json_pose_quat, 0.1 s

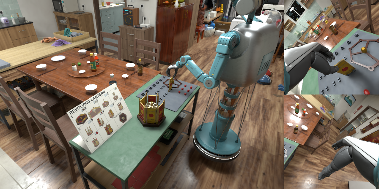R 460 -109 691, 0 0 -100, 100 0 0, 96, tips 15 -12 123, 21 106 124, 4 106 125. L 422 331 166, 5 2 -100, -95 -29 -5, 26, tips 15 -26 125, 22 -67 125, 4 -68 125. Base. Camera -550 1433 927, 65 -51 -55, -62 -79 0
{"right": {"position": [0.460, -0.109, 0.691], "rotation": [0.001, -0.707, -0.707, 0.001], "gripper": 0.096, "thumb": [0.015, -0.012, 0.123], "index": [0.021, 0.106, 0.124], "middle": [0.004, 0.106, 0.125]}, "left": {"position": [0.422, 0.331, 0.166], "rotation": [0.023, -0.804, 0.595, -0.015], "gripper": 0.026, "thumb": [0.015, -0.026, 0.125], "index": [0.022, -0.067, 0.125], "middle": [0.004, -0.068, 0.125]}, "base": [0.000, 0.000, 0.000]}

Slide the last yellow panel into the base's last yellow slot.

{"left": {"position": [0.422, 0.331, 0.152], "gripper": 0.016, "thumb": [0.016, -0.032, 0.125], "index": [0.021, -0.063, 0.125], "middle": [0.004, -0.064, 0.125]}}
